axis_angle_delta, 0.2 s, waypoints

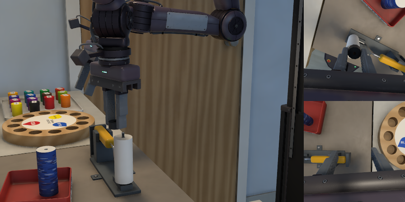R 475 -265 183, 42 -4 -91, -9 -100 0, 70. L 514 -12 164, 0 1 -100, 18 -98 -1, 26. Base. Camera 913 781 428, -51 -83 -24, -85 53 -1

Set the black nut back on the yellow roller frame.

right position: 0.0 0.0 0.0; rotation: 0.95 -0.15 0.27 0.1
left position: 0.0 0.0 0.0; gripper: 0.0
base: 0.0 0.0 0.0
